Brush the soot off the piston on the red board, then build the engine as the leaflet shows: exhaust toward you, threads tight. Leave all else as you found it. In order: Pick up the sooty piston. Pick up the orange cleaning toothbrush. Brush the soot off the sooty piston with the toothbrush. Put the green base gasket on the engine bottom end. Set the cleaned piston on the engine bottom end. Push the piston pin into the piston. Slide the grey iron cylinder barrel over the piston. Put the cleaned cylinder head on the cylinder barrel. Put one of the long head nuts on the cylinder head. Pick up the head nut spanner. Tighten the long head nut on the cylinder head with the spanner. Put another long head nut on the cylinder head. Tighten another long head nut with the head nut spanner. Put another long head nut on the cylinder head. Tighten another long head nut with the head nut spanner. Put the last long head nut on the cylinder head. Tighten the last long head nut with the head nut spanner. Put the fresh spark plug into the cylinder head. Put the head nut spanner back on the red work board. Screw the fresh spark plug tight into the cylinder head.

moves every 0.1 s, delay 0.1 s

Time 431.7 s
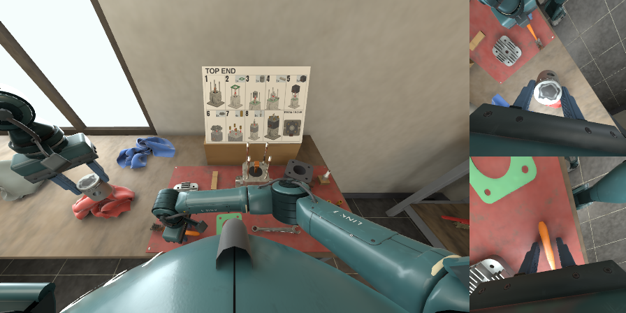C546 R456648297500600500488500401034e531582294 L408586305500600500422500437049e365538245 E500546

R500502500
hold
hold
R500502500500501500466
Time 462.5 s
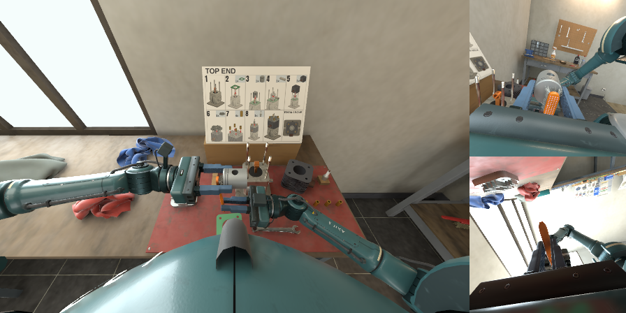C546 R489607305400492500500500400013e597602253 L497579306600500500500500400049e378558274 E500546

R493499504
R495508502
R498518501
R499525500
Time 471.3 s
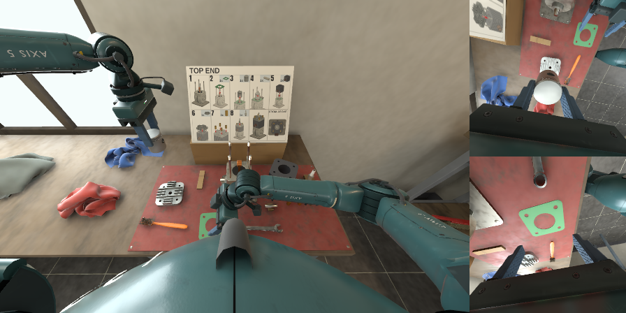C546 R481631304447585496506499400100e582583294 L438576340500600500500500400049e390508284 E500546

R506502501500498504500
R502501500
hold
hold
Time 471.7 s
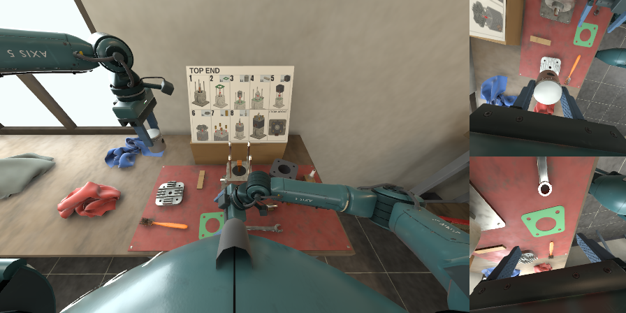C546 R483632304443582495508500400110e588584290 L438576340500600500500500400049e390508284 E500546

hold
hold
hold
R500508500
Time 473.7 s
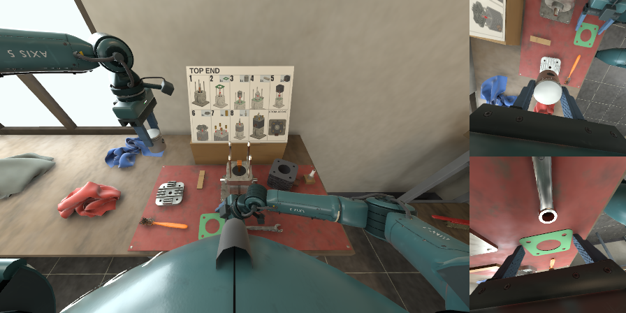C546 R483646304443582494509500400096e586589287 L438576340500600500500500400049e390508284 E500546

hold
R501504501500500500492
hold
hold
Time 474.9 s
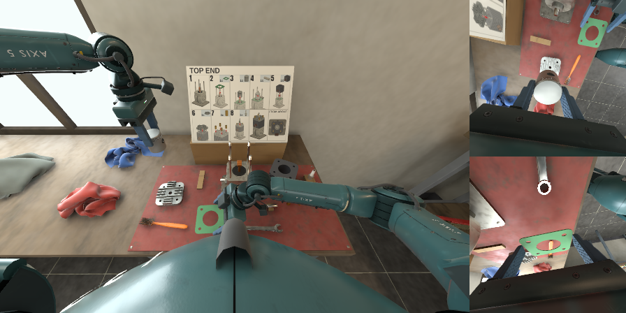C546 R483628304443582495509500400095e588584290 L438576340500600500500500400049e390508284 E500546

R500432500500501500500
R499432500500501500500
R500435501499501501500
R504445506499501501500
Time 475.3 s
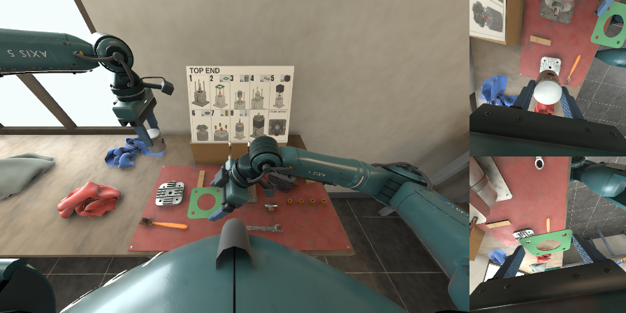C546 R483599304443582496507500400095e588573298 L438576340500600500500500400049e390508284 E500546

R508457513500501500500
R515470525500501500500
R521481534500502500500
R529491546
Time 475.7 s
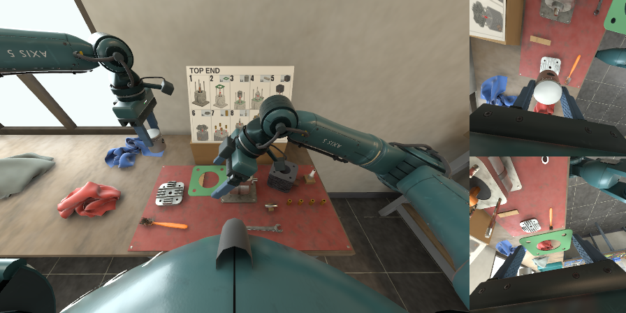C546 R488583312442582497505500400095e589563302 L438576340500600500500500400049e390508284 E500546

R534497553500502500500
R534500554500502501500
R531501549500502500500
R524501538500502500500
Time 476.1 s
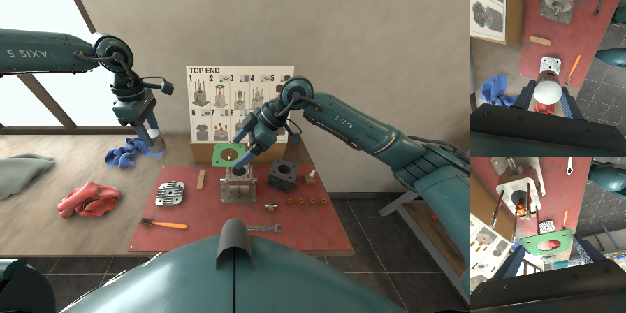C546 R501581333442581498502499400095e595560299 L438576340500600500500500400049e390508283 E500546

R516501526
R509506514
R504510506
R501509502
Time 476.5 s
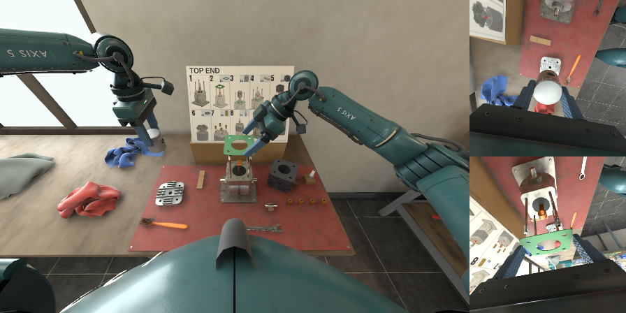C546 R507583343442581499501499400095e596560299 L438576340500600500500500400049e390508284 E500546

hold
hold
hold
hold
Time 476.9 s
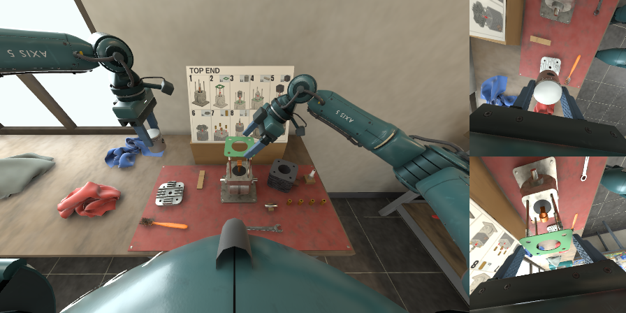C546 R507584343442581499501499400095e596561299 L438576340500600500500500400049e390508284 E500546

hold
hold
R500501500
R500503500500498499500
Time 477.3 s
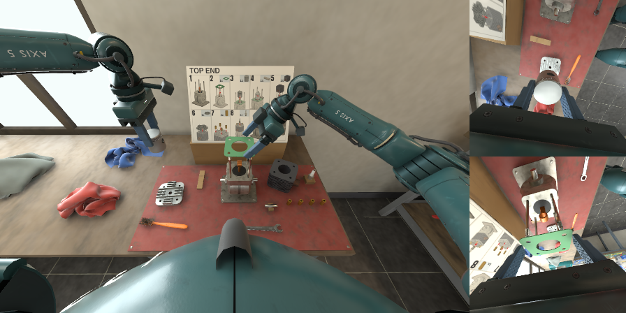C546 R507584343442581499501499400095e596561299 L438576340500600500500500400049e390508284 E500546

R501505501
R501505501500499499500
R501506500
R500505500
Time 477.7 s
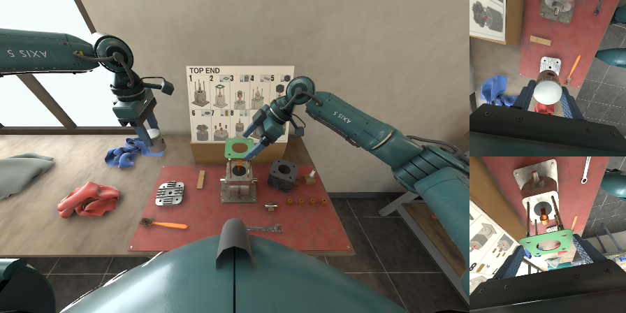C546 R507586344443582498503499400095e595561299 L438576340500600500500500400049e390508284 E500546

R500505500
R500505500
R500504500
hold
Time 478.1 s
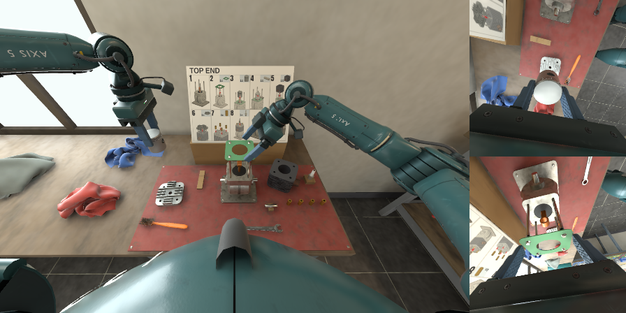C546 R507588343443582498503499400095e595562299 L438576340500600500500500400049e390508284 E500546

hold
R500500500
hold
R500505500
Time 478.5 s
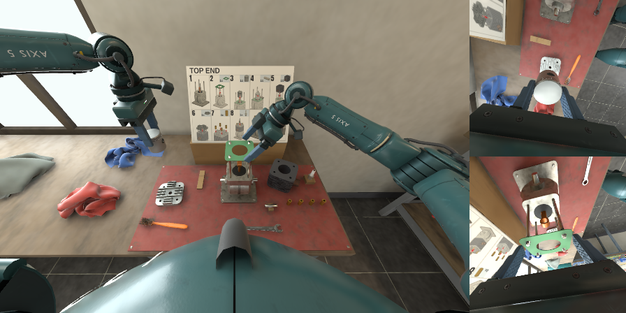C546 R507589344443582498503499400095e595562299 L438576340500600500500500400049e390508284 E500546

R500513500
R500521500
R500527500
R500529500
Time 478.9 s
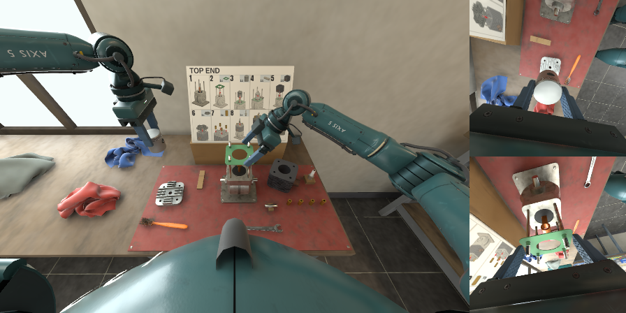C546 R507595344443582498503499400095e595564298 L438576340500600500500500400049e390508284 E500546

R500531500
R500529500
R500528500
R501523499
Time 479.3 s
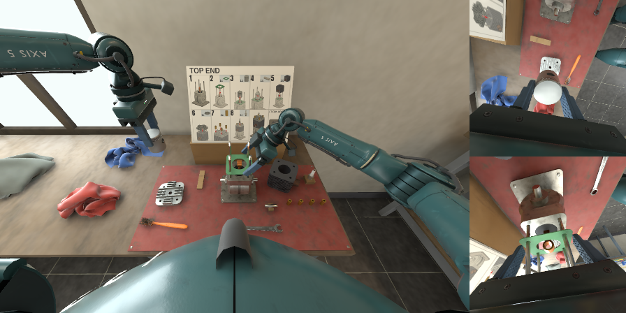C546 R507608344443582498503499400095e595569296 L438576340500600500500500400049e390508284 E500546

R500516500
R500511500
R500509500
R500506500
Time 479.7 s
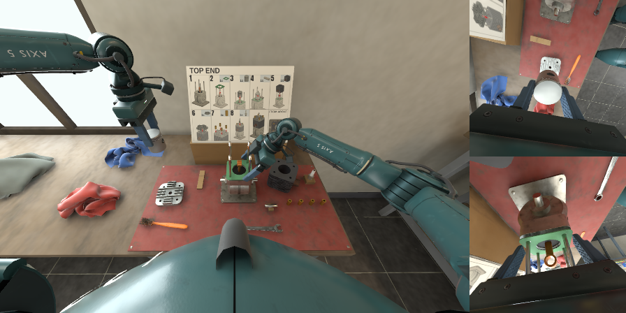C546 R507614344443582498503499400095e594573294 L438576340500600500500500400049e390508284 E500546

R500503500
hold
hold
R500501500500499500515
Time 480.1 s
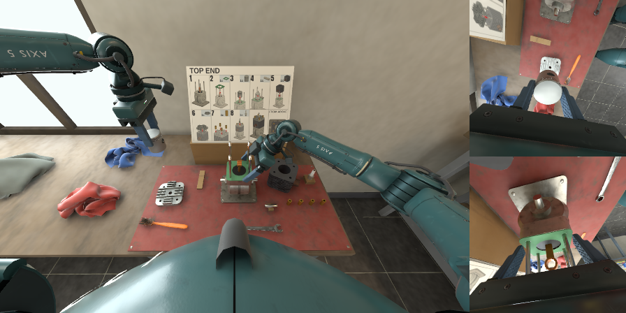C546 R507615344443582498503500400095e594573294 L438576340500600500500500400049e390508284 E500546

hold
R500500500
hold
hold
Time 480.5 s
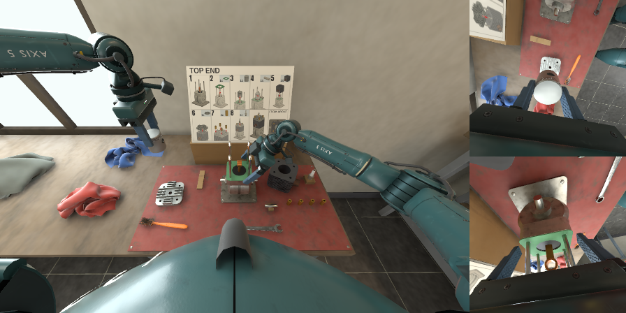C546 R507616344443582497504500400110e594573294 L438576340500600500500500400049e390508284 E500546

hold
R508496500 L509499500
R518493500 L520499501
R529489500 L535498502
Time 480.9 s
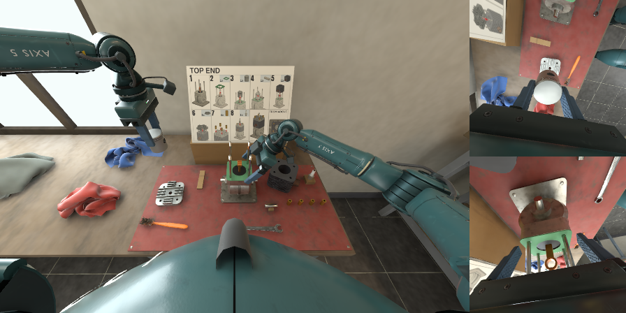C546 R509614344443582498504500400110e595573294 L440576340500600500500500400049e391508284 E500546

R534487499500500500460 L547497503
R534491497500500499460 L556497503e539490524
R530498493500500498460 L562498503e545490524
R525510486500501495460 L565497503501500500500
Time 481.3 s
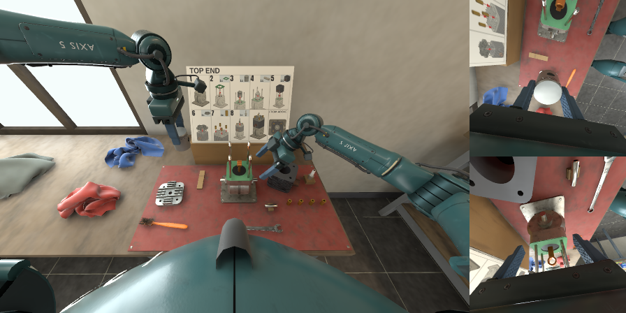C546 R523610343443582498504500400091e603570289 L461575341500600500500500400049e403505292 E500546

R521521480500501493460 L565497503
R520534472500501491460 L563497503
R520541467500501489464 L559498504
R519541466500501489500 L550499503
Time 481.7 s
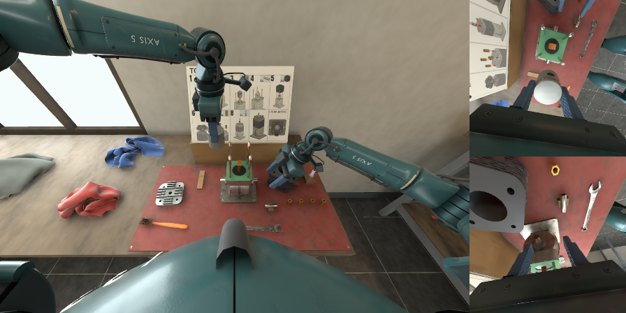C546 R532621333453588499502500400055e610570282 L487574343499600500500500400049e424504302 E500546

R517535471500501490500 L538502502e536502505
R513526478500501492500 L523510501e524504504
R508518486500501495500 L513519501
R504509493 L505530501
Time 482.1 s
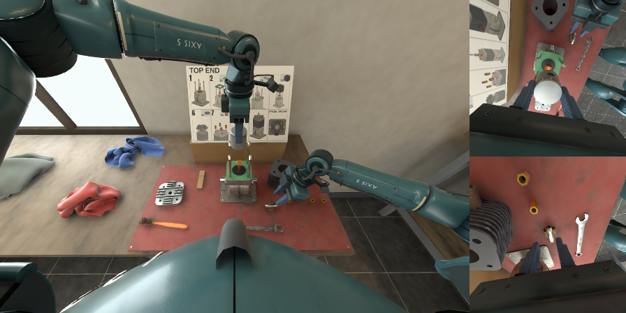C546 R538634322465594500500500400033e615571275 L502577344499600500500500400049e439505305 E500546

R501503497500500499500 L501536501
L499532501
L500523500
L500511500
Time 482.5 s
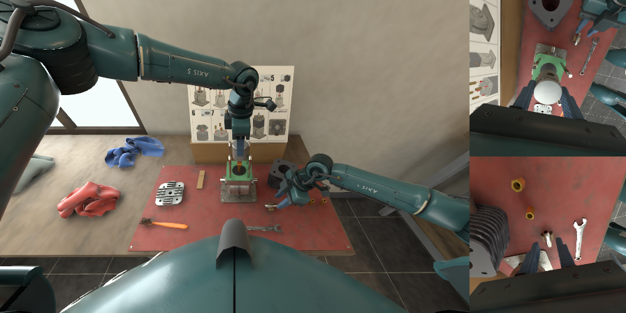C546 R539636321466594500500500400033e615572274 L502591344500600500500500400049e441512308 E500546

L500503499500500501500
hold
L500499500
hold
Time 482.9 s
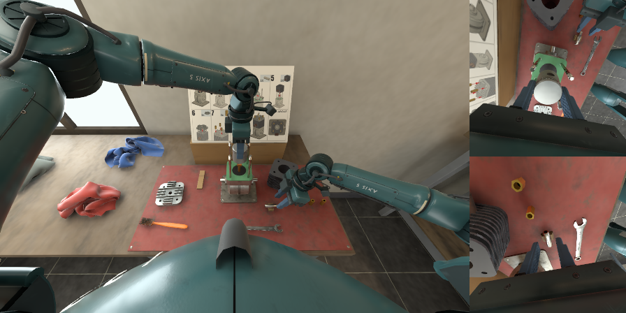C546 R539636321466594500500500400033e615572274 L503592344499600500500500400049e441513308 E500546

hold
L500500500
hold
hold
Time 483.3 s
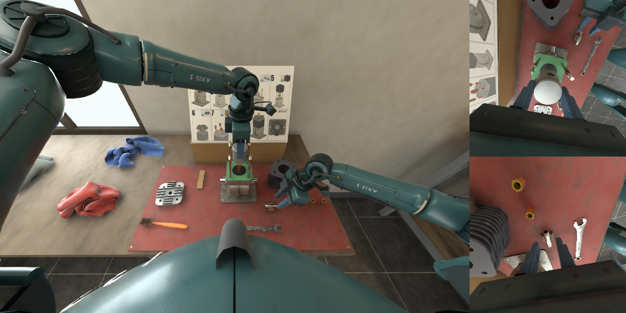C546 R539636321466594500500500400033e615572274 L503593344499600500500500400049e441513308 E500546

hold
R500508501 L500506499
R500516501500499500500 L500513499500501500500
R500519500 L499516500
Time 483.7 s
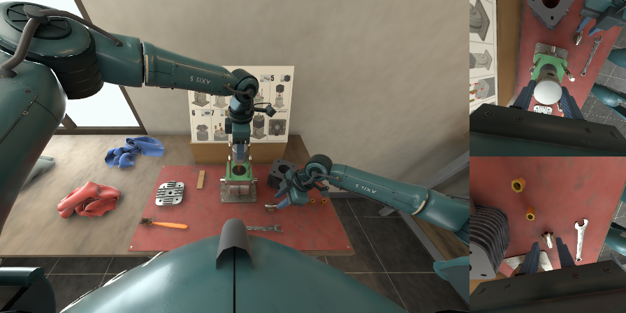C546 R539638321466594500500500400033e615572274 L503594344499600500500500400049e442514308 E500546

R500516500 L499514500
R501513500e498502501 L500508500
R501511500500500500468e498501501
R500507500e499501501
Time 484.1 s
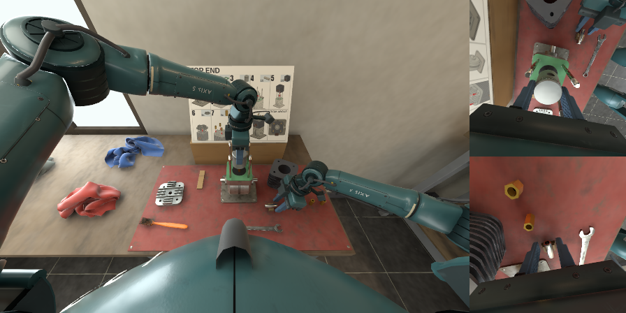C546 R539644321466594500501500400033e614574274 L502599344499600500499500400049e442517309 E500546

hold
hold
hold
hold
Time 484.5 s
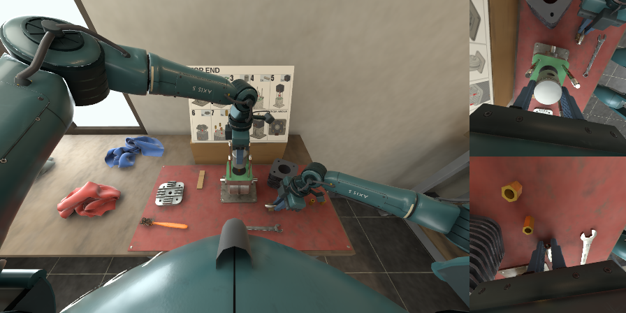C546 R539646321466594499501500400014e613574274 L502599344499600500499500400049e442517309 E500546

hold
hold
L500501500
L500503500499500500500
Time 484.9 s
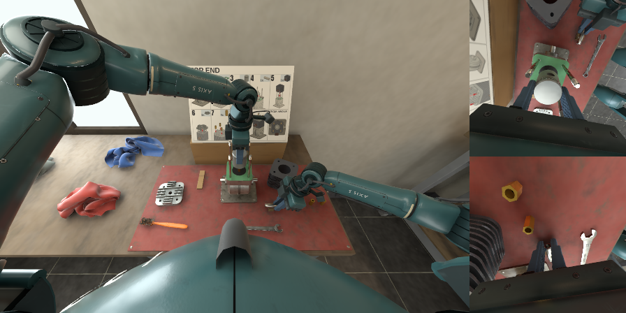C546 R539645321466594500501500400014e613574274 L502599344499600500499500400049e442517309 E500546

L500505500
L500505500
L500505500
L500505500
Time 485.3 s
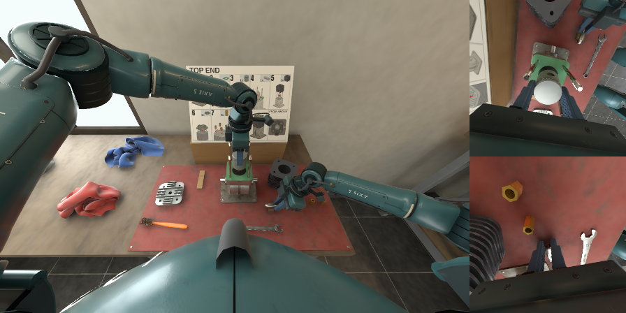C546 R539645321466594500501500400014e613574274 L502601344499600499499499400049e442518310 E500546

L500505500
L500505500
L500505500
L500505500
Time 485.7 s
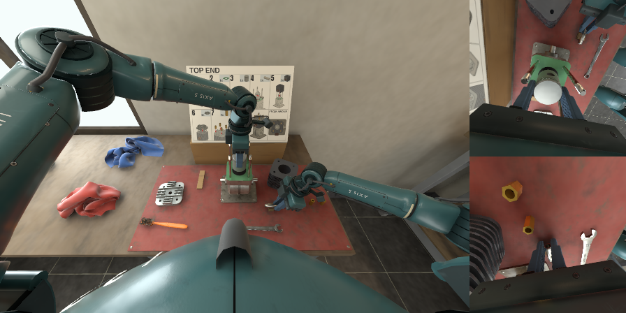C546 R539645321466594500501500400014e613574274 L502604344499600499499499400049e443519310 E500546

L500505500
L500504500
L500503500
hold
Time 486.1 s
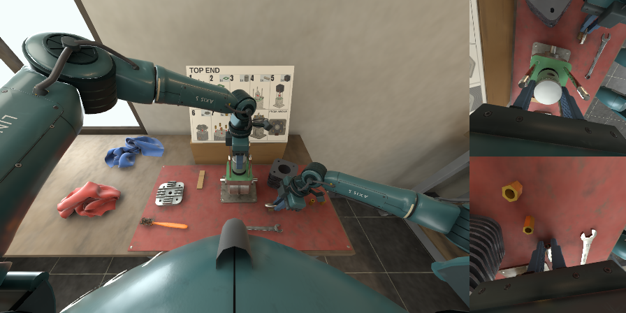C546 R539645321466594500501500400014e613574274 L502606344499600499499499400049e443521310 E500546

hold
hold
hold
L500501500500500500517
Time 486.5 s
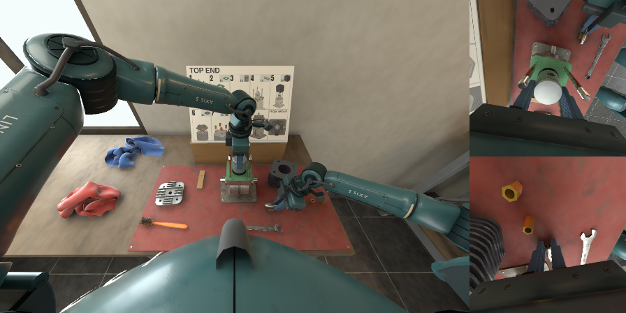C546 R539645321466594500501500400014e613574274 L502606344499600499499499400049e443521310 E500546

hold
hold
hold
hold
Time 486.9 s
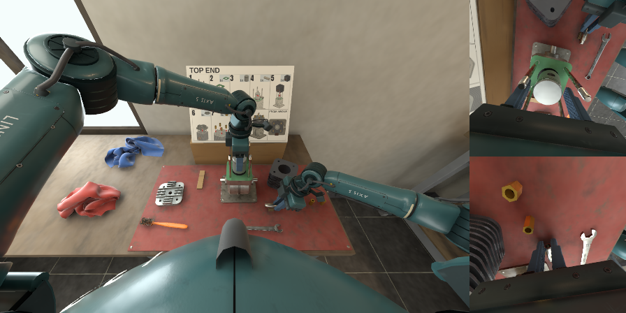C546 R539645321466594500501500400014e613574274 L502606344499600499500499400066e443521310 E500546

hold
hold
hold
hold
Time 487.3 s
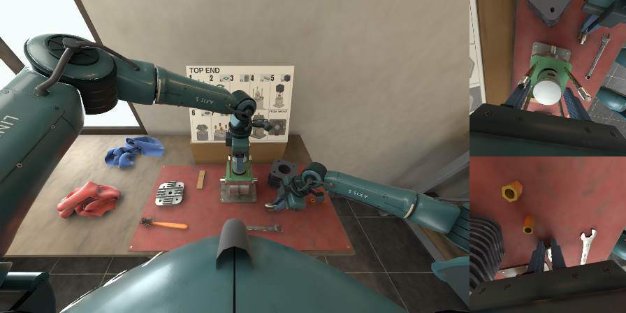C546 R539645321466594500501500400014e613574274 L502606344499600499499499400066e443521310 E500546

R500490500 L500490499
R500479500 L500479499
R500468500 L499464500e495478494
R500463501 L499455500
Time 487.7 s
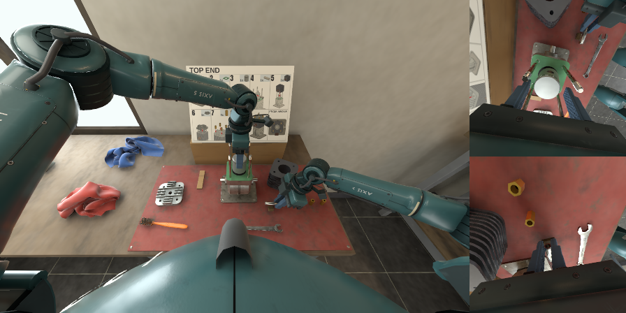C546 R539640321466594500501500400014e614573274 L502600344499600499499499400066e442519310 E500546

R498460506 L498453499
R495461512 L495460498
R489463525 L487471498
R485465536 L476482497
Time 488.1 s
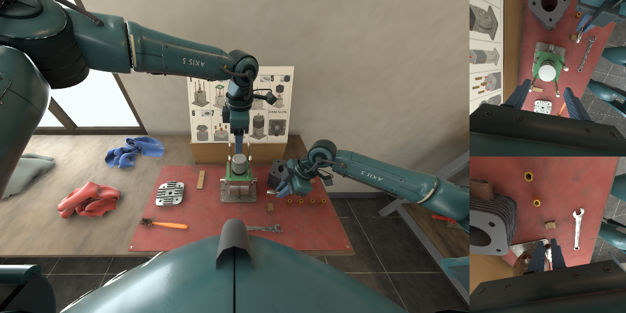C546 R538624325466594500501500400014e615568277 L501582344499600500499500400066e439510307 E500546

R483468541 L461493495
R484472537 L449499492e454492487
R483479527 L441502491e448494483
R481486517 L438502490e446497479
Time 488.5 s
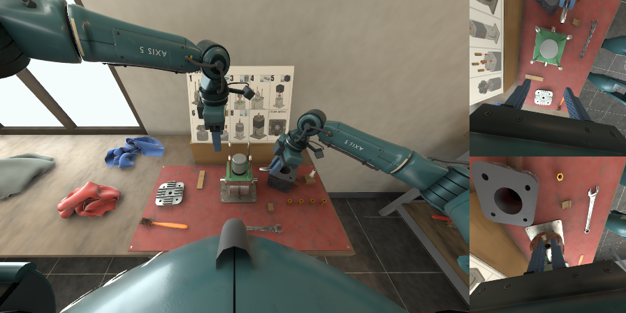C546 R531611341466594499502500400014e606565289 L484579341499600500499500400066e425505303 E500546

R480494509 L440502490e450501478
R481499503 L447502492e458503478
R488500500 L461501494e470503483
L475501496e481502488
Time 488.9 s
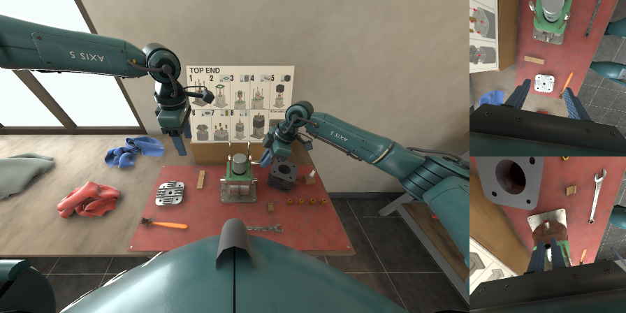C546 R523608344466594499501500400014e599564295 L460580337500600500499500400066e405505294 E500546

L488501498
hold
hold
hold
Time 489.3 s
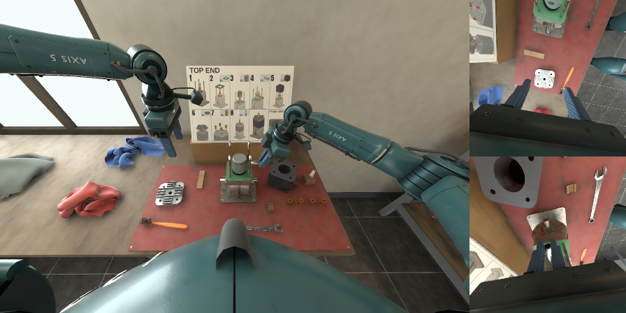C546 R522608344466594500501500400014e598564296 L455580336499600500499500400066e399506290 E500546

hold
L500500500
hold
hold
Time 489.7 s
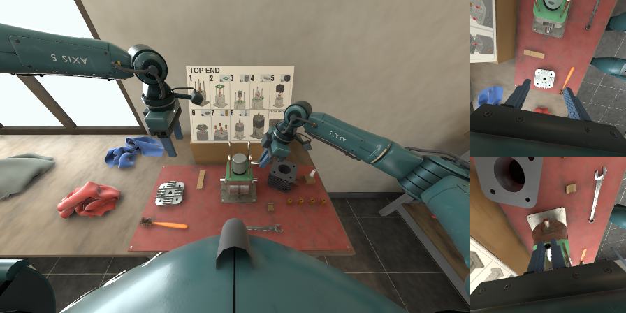C546 R522608344466594500501500400014e598564296 L455580336499600500499500400066e399506290 E500546

hold
hold
hold
R498500500
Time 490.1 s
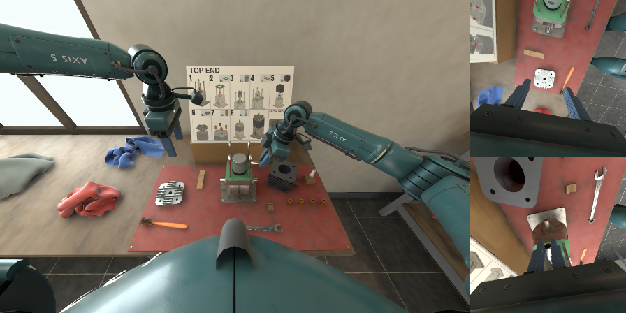C546 R523608344466594500501500400014e598564296 L455580336499600500499500400066e399506290 E500546

R496501500499499501500
R495501500499498501500
R495501500
R494500501
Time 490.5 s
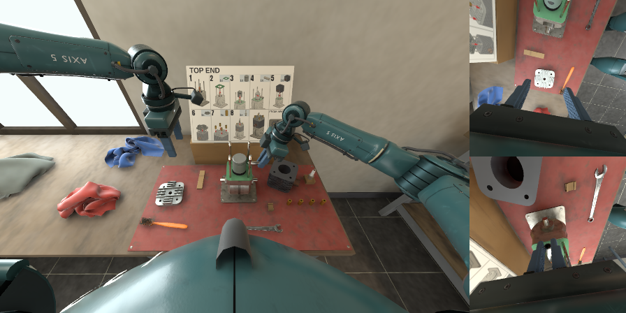C546 R521608344465594498503499400014e597564296 L455580336499600500499500400066e399506290 E500546

R494500501
R494500500
R494500499
R494499500
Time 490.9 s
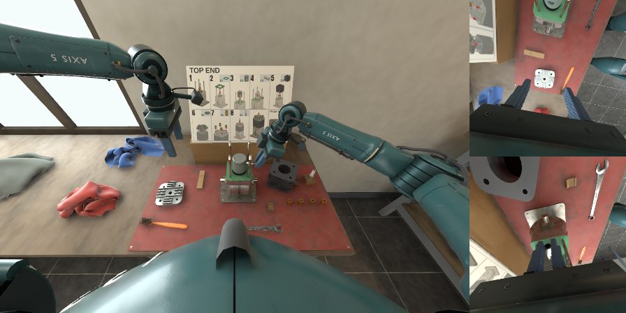C546 R518609344465594498503499400014e596565297 L455580336499600500499500400066e399506290 E500546

R495499500
R495500500
R494500500
R494500500
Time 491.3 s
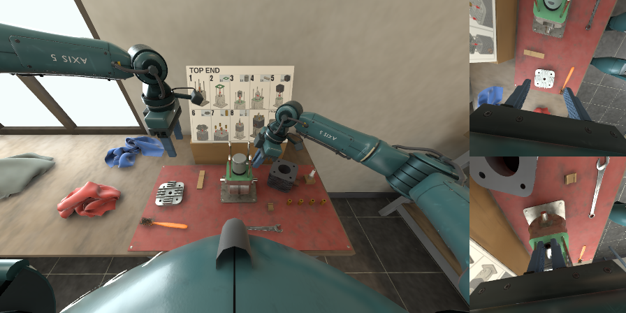C546 R516608344465594498503499400014e594565298 L455580336499600500499500400066e399506290 E500546

R494500500
R495500500
R495500500
R495500500
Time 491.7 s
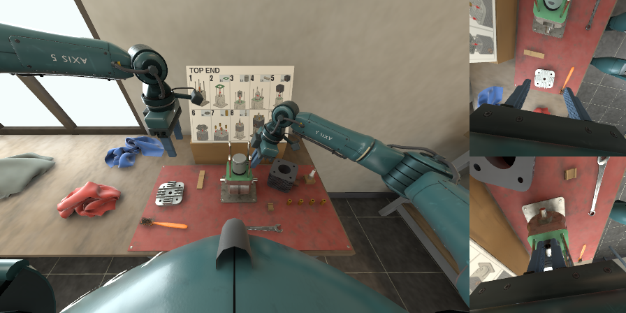C546 R514609344465594498503499400014e592565299 L455580336499600500499500400066e399506290 E500546

R494500500
R495499500
hold
hold
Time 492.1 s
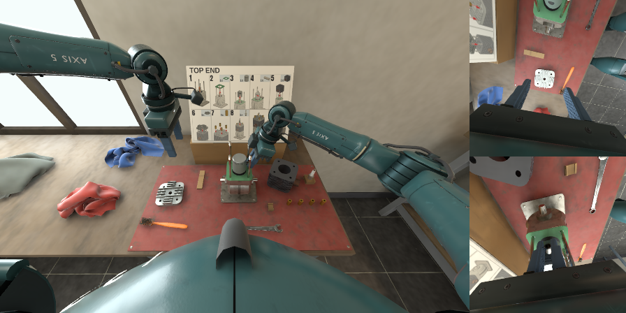C546 R512608344465594498503499400014e591565300 L455580336499600500499500400066e399506290 E500546

hold
R500500500500500500510
R500500500500499500506
hold
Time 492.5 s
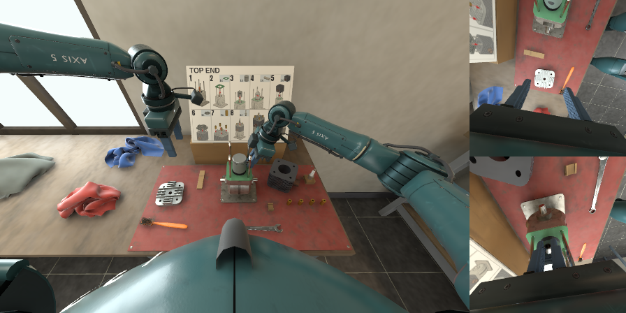C546 R512608344465594498503499400018e591565300 L455580336499600500499500400066e399506290 E500546

R500500500500500500500
R501500500
R503500500
R505500500
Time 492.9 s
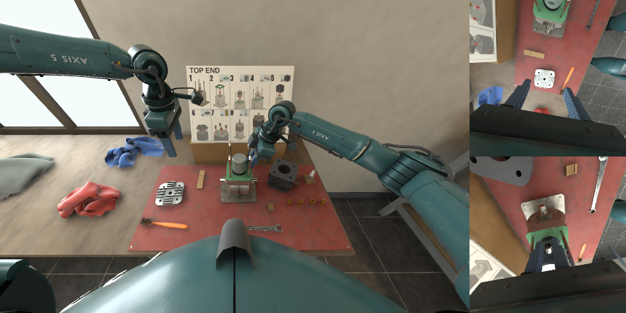C546 R512608344465594498504499400020e591565300 L455580336499600500499500400066e399506290 E500546

R506499500
R506499500
R506499500
R506500500
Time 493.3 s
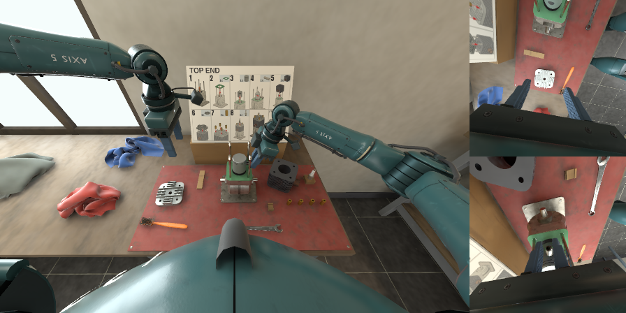C546 R514608344465594498504499400020e592565299 L455580336499600500499500400066e399506290 E500546

hold
hold
R499500500500500500481
hold
